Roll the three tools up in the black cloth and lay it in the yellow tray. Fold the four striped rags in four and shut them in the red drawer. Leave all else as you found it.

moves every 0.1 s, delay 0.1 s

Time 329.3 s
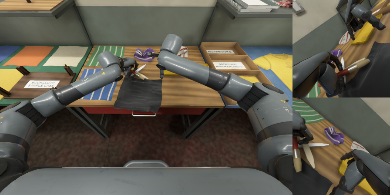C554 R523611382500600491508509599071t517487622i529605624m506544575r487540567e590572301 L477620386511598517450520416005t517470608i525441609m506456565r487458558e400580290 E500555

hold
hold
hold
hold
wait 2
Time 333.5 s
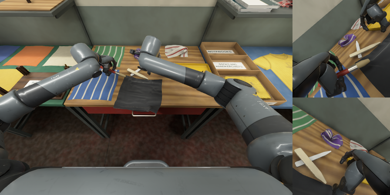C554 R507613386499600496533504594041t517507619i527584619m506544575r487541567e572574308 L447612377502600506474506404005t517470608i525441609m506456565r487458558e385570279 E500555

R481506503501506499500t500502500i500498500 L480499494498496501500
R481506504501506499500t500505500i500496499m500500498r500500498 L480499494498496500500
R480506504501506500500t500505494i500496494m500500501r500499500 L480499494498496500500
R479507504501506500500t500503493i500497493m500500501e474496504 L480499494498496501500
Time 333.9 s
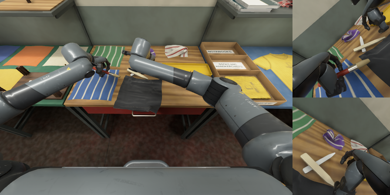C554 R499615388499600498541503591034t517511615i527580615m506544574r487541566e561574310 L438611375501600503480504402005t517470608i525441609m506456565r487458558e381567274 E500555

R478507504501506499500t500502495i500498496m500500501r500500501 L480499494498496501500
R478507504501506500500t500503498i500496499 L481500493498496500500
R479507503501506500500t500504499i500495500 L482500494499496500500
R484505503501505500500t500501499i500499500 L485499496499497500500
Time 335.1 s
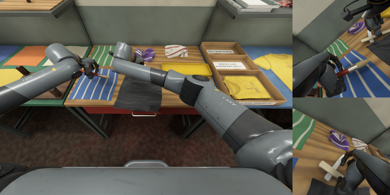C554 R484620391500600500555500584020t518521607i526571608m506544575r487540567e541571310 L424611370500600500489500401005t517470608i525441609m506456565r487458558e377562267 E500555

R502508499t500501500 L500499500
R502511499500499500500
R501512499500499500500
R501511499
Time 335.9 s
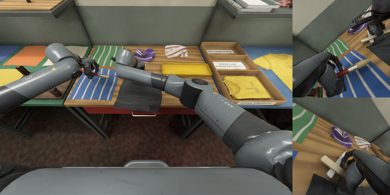C554 R485627390500600500553500585019t518521607i526570609m506544575r487540567e541575309 L424611370500600500489500401005t517470608i525441609m506456565r487458558e377562267 E500555

R500505499
hold
Ri500501502
Ri500502502
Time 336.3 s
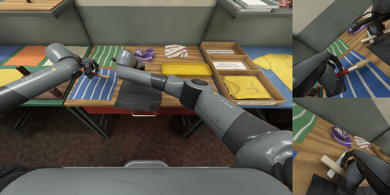C554 R485628390500600501553499585019t518522607i526570607m506544575r487540567e541575309 L424611371500600500489500401005t517470608i525441609m506456565r487458558e377562267 E500555

Rt500503500i500499502
Rt500505500i500497501
hold
Ri500496501
Rt500502500i500497502
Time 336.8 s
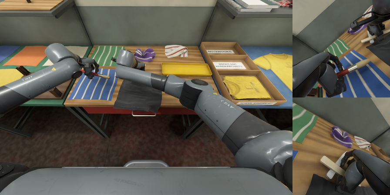C554 R485628390500600501553499585014t518526607i526568607m506544575r487540567e541575309 L424611371500600500489500401005t517470608i525441609m506456565r487458558e377562267 E500555

Ri500497502
Rt500502500i500497501
Rt500503500i500496501
hold
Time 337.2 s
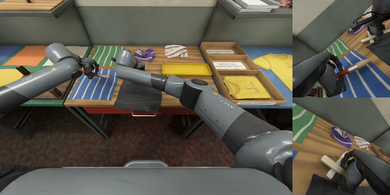C554 R485628390500600501553499585009t518528608i526564608m506544575r487540567e541575309 L424611371500600500489500401005t517470608i525441609m506456565r487458558e377562267 E500555

Rt500500499i500500501
Rt500502498i500499499m500500497r500500497
hold
Rt500503499i500498500m500500497r500500497
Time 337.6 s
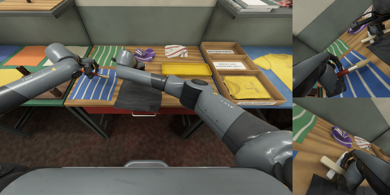C554 R485628390500600501553499585008t518528607i525562607m506544574r487540566e541575309 L424611371500600500489500401005t517470608i525441609m506456565r487458558e377562267 E500555

Rm500500497r500500497
Rm500500497r500500497
Rm500500497r500500497
Rm500500497r500500497
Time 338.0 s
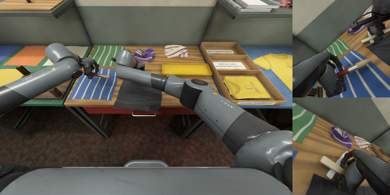C554 R485628390500600501553499585008t517529607i525562607m506544570r487540562e541575309 L424611371500600500489500401005t517470608i525441609m506456565r487458558e377562267 E500555

Rm500500497r500501498
hold
Rm500501498r500501499
R500501499
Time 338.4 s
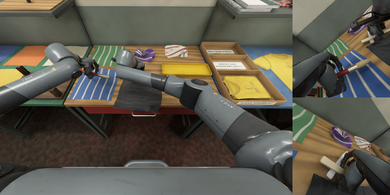C554 R485628390500600501553499585008t517529607i525562607m506544566r487541559e541575309 L424611371500600500489500401005t517470608i525441609m506456565r487458558e377562267 E500555

R500498499
R500495499
R500492499t501503499i500497499
R500491499
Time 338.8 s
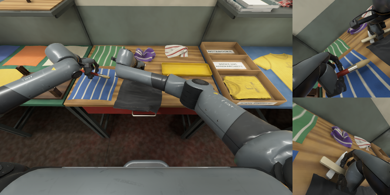C554 R485626390500600500553500585008t517529607i525562608m506545565r487542558e542574309 L424611370500600500489500401005t517470608i525441609m506456565r487458558e377562267 E500555

R500491500
R500491500i500497499
R500491499e503494503
R500492499
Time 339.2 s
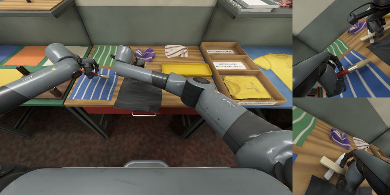C554 R485623390500600500553500585008t517529607i525562608m506545565r487542558e542574310 L424611370500600500489500401005t517470608i525441609m506456565r487458558e377562267 E500555

R501493500
R501496500
hold
hold
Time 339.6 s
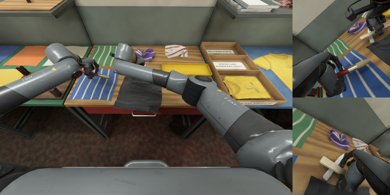C554 R485621390500600500553500585008t517529607i525562608m506545565r487542558e543572310 L424611370500600500489500401005t517470608i525441609m506456565r487458558e377562267 E500555

R501500495500497500500
R502500488500494499500
R504500481500491499500
R505499476499489498500
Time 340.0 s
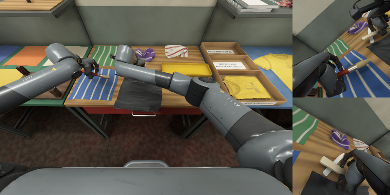C554 R486621386501600500548500588008t517529607i525562608m506545565r487542558e547573310 L424611370500600500489500401005t517470608i525441609m506456565r487458558e377562267 E500555

R506500472499487498500
R506500471500487498500
R506500472499488498500e527504496
R506500474499489498500
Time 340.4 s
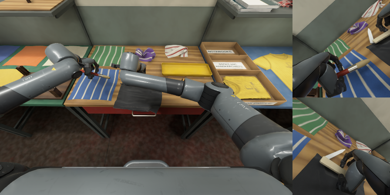C554 R488621374504600500530499595008t517529607i525562608m506545565r487542558e559578308 L424611370500600500489500401005t517470608i525441609m506456565r487458558e377562267 E500555

R505502478499491499500
R504504483499493499500
R503508488499495499500
R502510491499496499500
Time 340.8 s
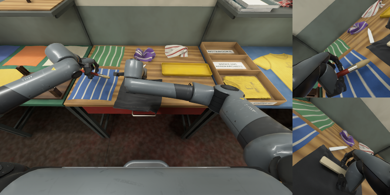C554 R490622365505600500518499598008t517529607i525562608m506545565r487542558e568579306 L424611370500600500489500401005t517470608i525441609m506456565r487458558e377562267 E500555

R502511494
R501510497500499500500
R500508499
R500507499
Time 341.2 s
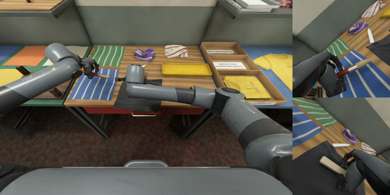C554 R491627363506600500515499599008t517529607i525562608m506545565r487542558e570581305 L424611370500600500489500401005t517470608i525441609m506456565r487458558e377562267 E500555

R500505499
R500503500t502503500i500496498
R500502500
hold
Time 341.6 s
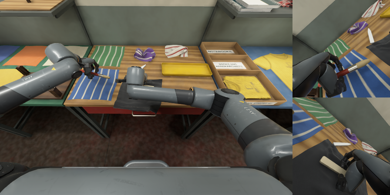C554 R491629363506600500515499599008t518529607i525562608m506545565r487542558e569582304 L424611370500600500489500401005t517470608i525441609m506456565r487458558e377562267 E500555

Rt500504499i500497500
hold
hold
hold
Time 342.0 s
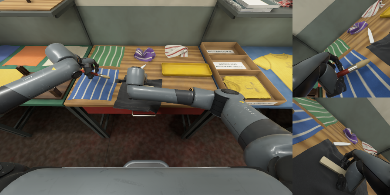C554 R491629363506600500515500599008t517529608i525562609m506545565r487542558e569582304 L424611370500600500489500401005t517470608i525441609m506456565r487458558e377562267 E500555

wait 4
Rt501503499i500497499
Rt500501500i500499500
Rt500499500i500501500
R500499500t500498500i500501500
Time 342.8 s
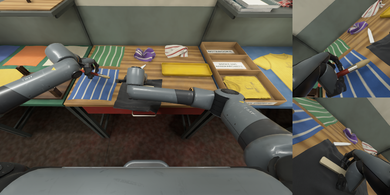C554 R491629363506600500515499599008t517529608i525562609m506545565r487542558e569582304 L424611370500600500489500401005t517470608i525441609m506456565r487458558e377562267 E500555

Rt500498500i500502500
hold
Rt500498500i500503500m500499503r500499503
Ri500503500m500500506r500499505
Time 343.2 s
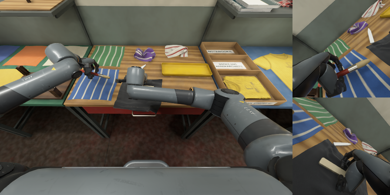C554 R491628363506600500515499599011t517527608i526564610m506545565r487542558e569582304 L424611370500600500489500401005t517470608i525441609m506456565r487458558e377562267 E500555

Rm500500506r500499506
Rm500500506r500500505
Rt500498500i500502500r500500503
Rm500500503r500500502
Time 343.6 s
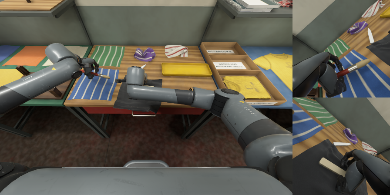C554 R491629363506600500515499599014t517525608i526567610m506544572r487540565e569582304 L424611370500600500489500401005t517470608i525441609m506456565r487458558e377562267 E500555

hold
Rm500500501
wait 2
R500497500
R501495500t500499500i500501500
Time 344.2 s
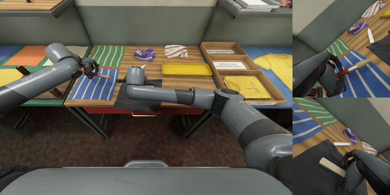C554 R491628363506600500515500599016t517524608i526569610m506544575r487540567e569582304 L424611370500600500489500401005t517470608i525441609m506456565r487458558e377562267 E500555

R501492500
R500489500i500501499
R500486501e501492504
R500485503500498500500i500501500
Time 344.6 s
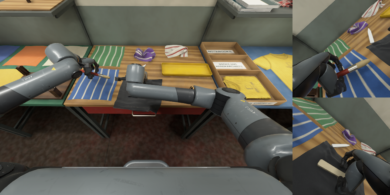C554 R491625363506600500515500599018t517523608i526570609m506544575r487540567e570581305 L424611370500600500489500401005t517470608i525441609m506456565r487458558e377562267 E500555

R499485510500493501500
R499487517500488502500
R499488521500486503500
R499491521500485503500
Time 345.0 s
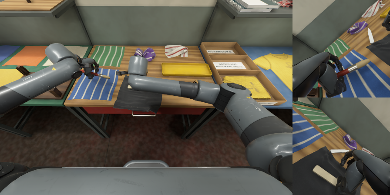C554 R491618369504600500502500600018t517523608i526570609m506544575r487540567e571577307 L424611370500600500489500401005t517470608i525441609m506456565r487458558e377562267 E500555

R499493521500484502500
R499494521500484502500
R498495521500484502500
R498497521500484502500
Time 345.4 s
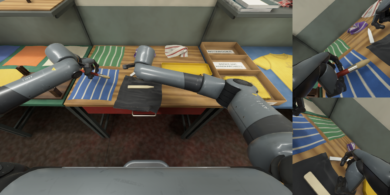C554 R490616378501600500478500598018t517523608i526570609m506544575r487540567e574573308 L424611370500600500489500401005t517470608i525441609m506456565r487458558e377562267 E500555

R498498520500485501500
R498500520500485501500
R497502519500484501500
R496503519500484500500e490490506
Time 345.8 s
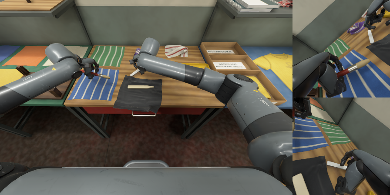C554 R489615387500600499455501590018t517523608i526570609m506544575r487540567e572570309 L424611370500600500489500401005t517470608i525441609m506456565r487458558e377562267 E500555

R496505519500484500500e487490506
R496506519501485500500
R496507518501485501500
R497508517501486501500
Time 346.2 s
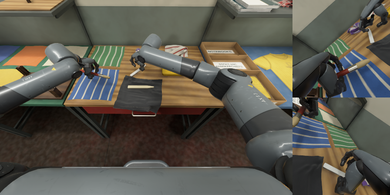C554 R487618395500600499435501576018t517523608i526570609m506544575r487540567e566566312 L424611370500600500489500401005t517470608i525441609m506456565r487458558e377562267 E500555

R497507513501489500500
R498505508500493500500
R499503503500497500500
hold
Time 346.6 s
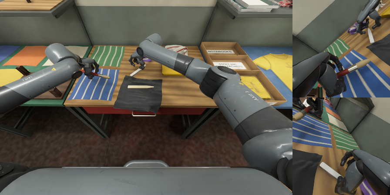C554 R486621400500600499425500566018t517523608i526570609m506544575r487540567e558565313 L424611370500600500489500401005t517470608i525441609m506456565r487458558e377562267 E500555

hold
hold
hold
R501502501500502500500
R501505501500504500500i500499500
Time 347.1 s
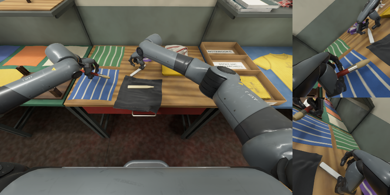C554 R486621400500600500425500566018t517523608i526570609m506544575r487540567e557565313 L424611370500600500489500401005t517470608i525441609m506456565r487458558e377562267 E500555

R501509501500507500500
R502512501500509500500
R502513501500508500500
R501512500500505500500
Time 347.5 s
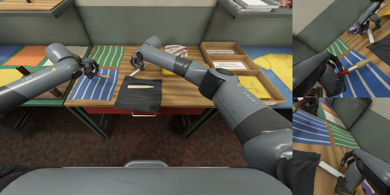C554 R486624401500600499432500573018t517523608i526570609m506544575r487540567e557567313 L424611370500600500489500401005t517470608i525441609m506456565r487458558e377562267 E500555

R500509500
R500508500500501500500
R500506500
R500504499
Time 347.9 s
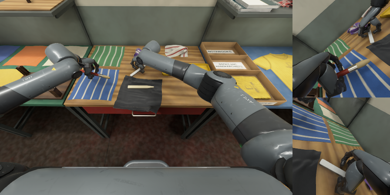C554 R487629401500600499435500576018t517523608i526569609m506544575r487540567e556569312 L424611370500600500489500401005t517470608i525441609m506456565r487458558e377562267 E500555

hold
hold
Rt501503500i500497500
Rt501505500i500495500
Ri499495500
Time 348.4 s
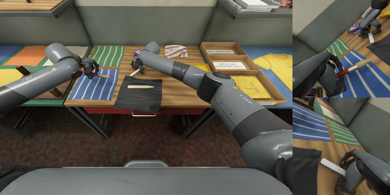C554 R486630401500600499435500576017t517523608i526569609m506544575r487540567e556570312 L424611370500600500489500401005t517470608i525441609m506456565r487458558e377562267 E500555

Rt500503500i500495500
Ri500495500
Rt500502500i500495500
Rt500503500i500495500
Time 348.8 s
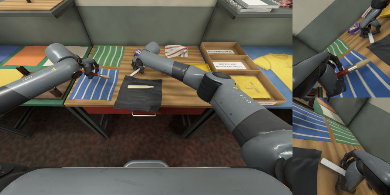C554 R487630401500600499435500576009t518528608i525562609m506544575r487540567e556570312 L424611370500600500489500401005t517470608i525441609m506456565r487458558e377562267 E500555

Rt500499499i500499499
Rt500501499i500498498m500500498r500500499
Rt500503498i500497497m500500497r500500497
Ri500497499m500500497
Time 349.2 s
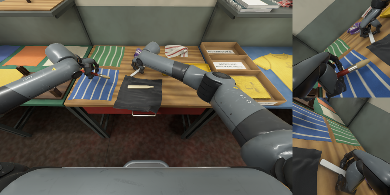C554 R487630401500600499435500576008t517528607i525560609m506544574r487540566e556570312 L424611370500600500489500401005t517470608i525441609m506456565r487458558e377562267 E500555

Rt501503499i500496499m500500497r500500497
Rt501503499m500500497r500500497
Rm500500497r500500497
R500500500m500500497r500500497
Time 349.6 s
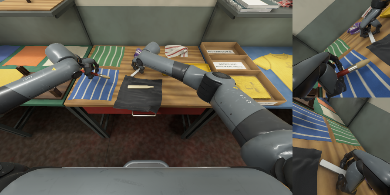C554 R487630401500600499435500576006t517529607i525559609m506544570r487540562e556570312 L424611370500600500489500401005t517470608i525441609m506456565r487458558e377562267 E500555

hold
Rm500500497r500501498
hold
R500498500
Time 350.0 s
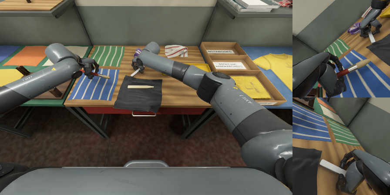C554 R487630401500600499435500576006t517529607i525559609m506544566r487541559e556570312 L424611370500600500489500401005t517470608i525441609m506456565r487458558e377562267 E500555

R500495500
R500492500
R500491500
R500489500
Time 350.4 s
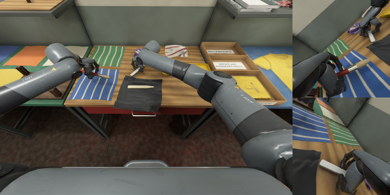C554 R486628401500600499435500576006t517529607i525559609m506544565r487541558e557569312 L424611370500600500489500401005t517470608i525441609m506456565r487458558e377562267 E500555

R500488499500501500500
R501486494500505500500e512495501
R502486489500510500500e518496500
R503488484500513500500
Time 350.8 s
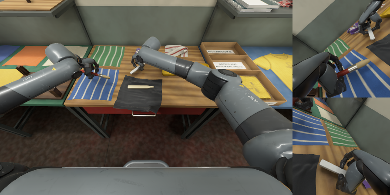C554 R487622399500600500440500580006t517529607i525559609m506544565r487541558e560567312 L424611370500600500489500401005t517470608i525441609m506456565r487458558e377562267 E500555

R503491481500515500500
R503493481500515500500
R503495480499515500500
R503496479499516500500
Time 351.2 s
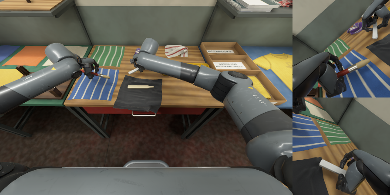C554 R488618391500600500459500591006t517529607i525559609m506544565r487541558e568568311 L424611370500600500489500401005t517470608i525441609m506456565r487458558e377562267 E500555

R503497479499516500500
R503499478500516500500
R503502476500516499500
R503504474499516499500e503506496
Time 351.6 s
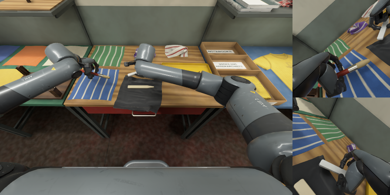C554 R489617382499600500483499598006t517529607i525559609m506544565r487541558e572572309 L424611370500600500489500401005t517470608i525441609m506456565r487458558e377562267 E500555

R503506473499515500500
R504508472499515500500
R504510472499515499500
R502509476499512499500
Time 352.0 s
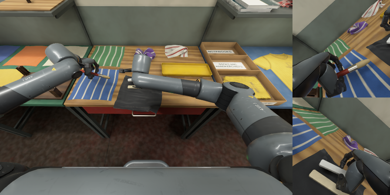C554 R491620370499600500506500600006t517529607i525559609m506544565r487541558e573576307 L424611370500600500489500401005t517470608i525441609m506456565r487458558e377562267 E500555

R501507483499509499500
R501504491
R500501497500501500500
hold
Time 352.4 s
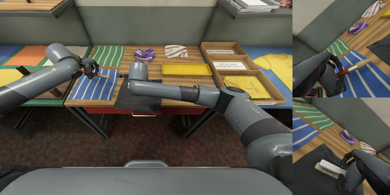C554 R492623364500600500517500599006t517529607i525559609m506544565r487541558e572580305 L424611370500600500489500401005t517470608i525441609m506456565r487458558e377562267 E500555

hold
R500501499
R500503499
R500505499500501500500
R500506499
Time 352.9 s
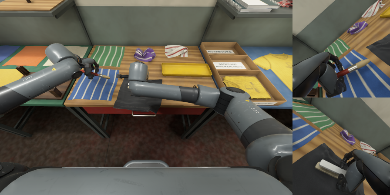C554 R491623363500600500517500599006t517529607i525559609m506544565r487541558e572580305 L424611370500600500489500401005t517470608i525441609m506456565r487458558e377562267 E500555

R500507499500501500500
R500507500
R500505500
R500503500500501500500
